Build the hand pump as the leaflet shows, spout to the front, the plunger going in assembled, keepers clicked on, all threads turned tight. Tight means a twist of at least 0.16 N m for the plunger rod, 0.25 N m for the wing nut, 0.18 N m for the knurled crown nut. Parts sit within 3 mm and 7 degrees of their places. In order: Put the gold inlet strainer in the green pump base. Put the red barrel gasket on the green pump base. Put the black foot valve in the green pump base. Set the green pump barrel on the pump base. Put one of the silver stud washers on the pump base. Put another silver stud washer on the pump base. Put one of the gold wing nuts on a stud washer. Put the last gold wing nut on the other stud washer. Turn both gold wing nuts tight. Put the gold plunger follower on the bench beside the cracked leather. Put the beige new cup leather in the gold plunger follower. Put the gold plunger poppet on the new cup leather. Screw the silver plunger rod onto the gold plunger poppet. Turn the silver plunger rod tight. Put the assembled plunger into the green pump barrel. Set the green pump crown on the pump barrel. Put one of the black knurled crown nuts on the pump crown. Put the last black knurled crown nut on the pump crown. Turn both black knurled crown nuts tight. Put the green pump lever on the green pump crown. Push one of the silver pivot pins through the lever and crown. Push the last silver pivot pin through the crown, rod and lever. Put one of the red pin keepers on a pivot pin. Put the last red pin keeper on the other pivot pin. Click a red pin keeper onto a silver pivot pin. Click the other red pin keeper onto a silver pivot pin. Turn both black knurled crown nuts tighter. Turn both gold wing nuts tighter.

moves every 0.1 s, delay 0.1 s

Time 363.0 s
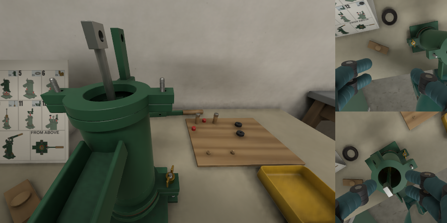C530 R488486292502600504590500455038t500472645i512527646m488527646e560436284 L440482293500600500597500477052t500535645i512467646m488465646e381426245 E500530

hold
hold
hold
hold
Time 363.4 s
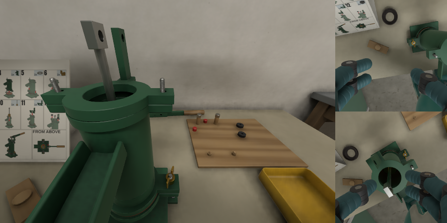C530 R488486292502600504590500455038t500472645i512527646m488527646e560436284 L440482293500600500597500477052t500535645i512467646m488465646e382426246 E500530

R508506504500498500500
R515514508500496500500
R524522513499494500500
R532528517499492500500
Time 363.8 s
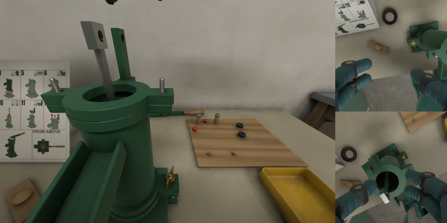C530 R491489294502600504591500458038t500472645i512527646m488527646e563438285 L440482293500600500597500477052t500535645i512467646m488465646e381426246 E500530

R537533520499490500500
R539535521500489500500
R539535521500489500500
R540535521499490500500
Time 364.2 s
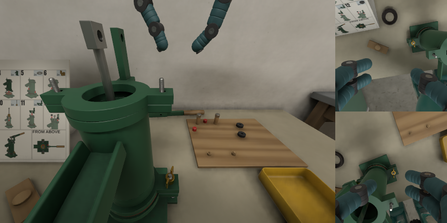C530 R507503302502600503596499472038t500472645i512527646m488527646e578448285 L440482293500600500597500477052t500535645i512467646m488465646e381426245 E500530

R540536522499490500500
R540536522500489500500
R539535522500489500500
R539535521500490500500
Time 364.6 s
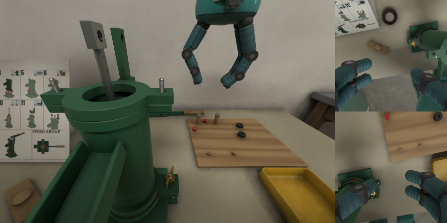C530 R527521312501600502599499490038t500472645i512527646m488527646e595460281 L440482293500600500597500477052t500535645i512467646m488465646e381426245 E500530

R540536521500490500500
R540536521500489500500
R540536522500489500500
R539536522500489500500e511513493
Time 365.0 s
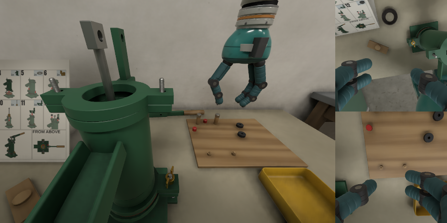C530 R544537322500600501600500506038t500472645i512527646m488527646e603468276 L440482293500600500597500477052t500535645i512467646m488465646e381426245 E500530

R539536521500489500500
R538536520500490500500
R533535517500491500500
R526534514500493500500
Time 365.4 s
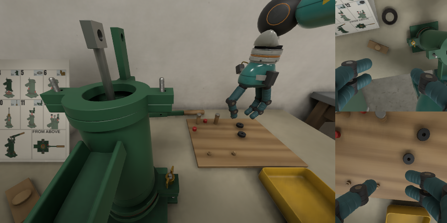C530 R559551330500600500598500520038t500472645i512527646m488527646e606473275 L440482293500600500597500477052t500535645i512467646m488465646e381426246 E500530

R514528508500496500500
R504521503
R500511501
hold
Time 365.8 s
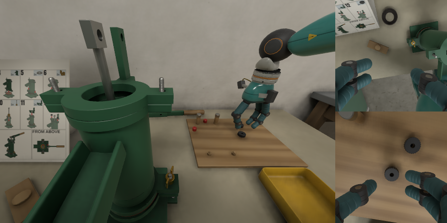C530 R566563333500600499596500527038t500472645i512527646m488527646e604480275 L440482293500600500597500477052t500535645i512467646m488465646e381426246 E500530

R500500500
hold
R500502499
R499508499
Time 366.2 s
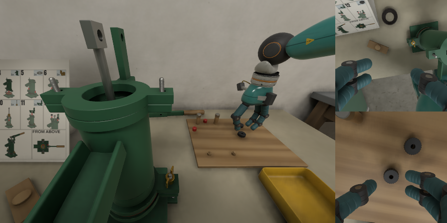C530 R567564333500600500596500527038t500472645i512527646m488527646e604481275 L440482293500600500597500477052t500535645i512467646m488465646e381426246 E500530

R499515498
R499517499
R500515500
R500509500
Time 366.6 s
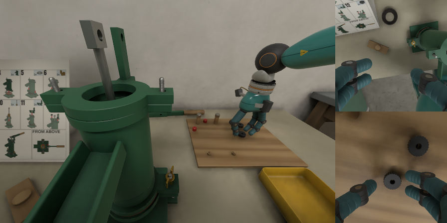C530 R566571333500600500596500527038t500472645i512527646m488527646e603484275 L440482293500600500597500477052t500535645i512467646m488465646e381426246 E500530

hold
hold
Rt500503500i500496500m500497500
Rt500511500i500488500m500489500
hold
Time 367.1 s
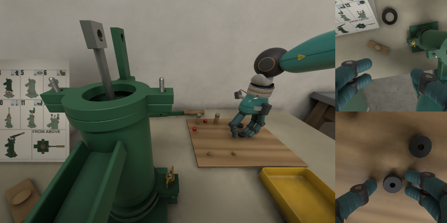C530 R566572333500600500596500527035t500473645i512525646m488526646e603485275 L440482293500600500597500477052t500535645i512467646m488465646e381426246 E500530

Rt500511500i500490500m500489500
Rt500502499i500498499m500498499
Rt500506498i500495498m500496499
Rt500511495i500491496m500493497
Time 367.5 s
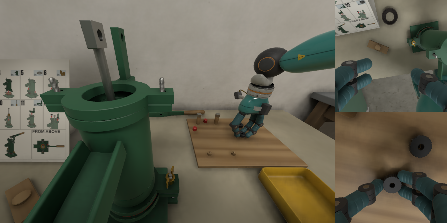C530 R566572333500600500596500526018t500481645i512517647m488517646e603485275 L440482293500600500597500477052t500535645i512467646m488465646e381426246 E500530

Rm500492497
Rt500511496i500490497m500491497
hold
hold
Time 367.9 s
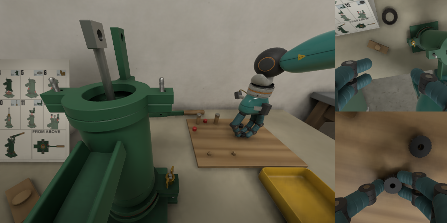C530 R566572333500600500596500526015t500483644i512516646m488516646e603485275 L440482293500600500597500477052t500535645i512467646m488465646e381426246 E500530

R500488500500499500500 L496500501500494500500
R498475498500498500500 L491500503500486500500
R490462494501495500500 L485500504500478500500
R482453489500490500500 L480502505500472500500
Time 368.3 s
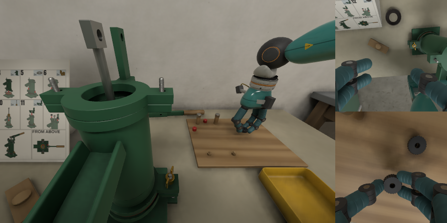C530 R564562332500600501595500530015t500483644i512515646m488515646e605479274 L437482294500600500600500496052t500535645i512467646m488465646e380426244 E500530

R477448485500487500500 L477503505500468500500
R473447483500485500500 L476503506500466500500e492502490
R471447482499484500500 L476503507500465500500e493501491
R471447482499483500500 L477502507500466500500e494502492
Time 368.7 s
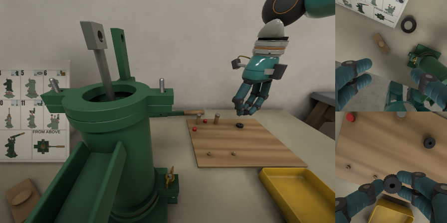C530 R555542326500600501588500548015t500483644i512515646m488515646e607471274 L428483296501600500592500540052t500535645i512467646m488465646e377428241 E500530

R471449482499483499500 L478504506500468501500e494503494
R471447483500484499500 L480502505500471501500e495502494
R471447482500484500500 L485502504500478500500
R472447482499484500500 L490501503501486500500
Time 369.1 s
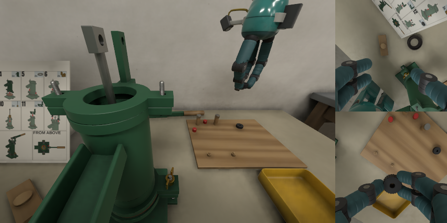C530 R542519318500600502573499569015t500483644i512515646m488515646e603460275 L418485299500600499564500577052t500535645i512467646m488465646e375430237 E500530

R471448482499484500500 L495501501500493500500
R469449482500483500500 L499500500500498500500
R466453480500483500500
R460458479500483499500
